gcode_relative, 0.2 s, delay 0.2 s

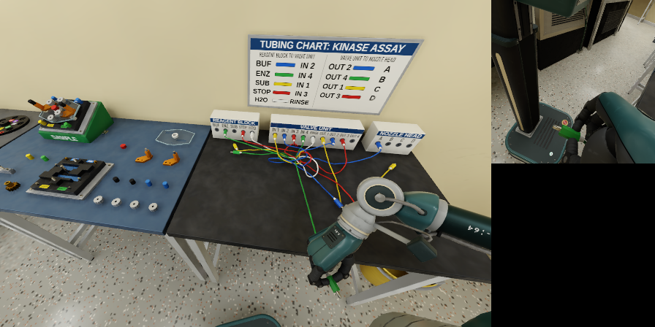R 180 -219 59, -40 -7 -92, -3 100 -7, 0, tips 18 36 106, 19 57 106, 6 45 63, -10 43 56, -22 42 51. Base. Head -12 46. Camera 132 -22 532, 68 -14 -72, -20 -98 0

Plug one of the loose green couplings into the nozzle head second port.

G91 G1 X0.4 Y-0.2 Z-0.1 A0.0 B0.0 C0.0 S0.0
M100 (base) -11.7 2.1 0.0
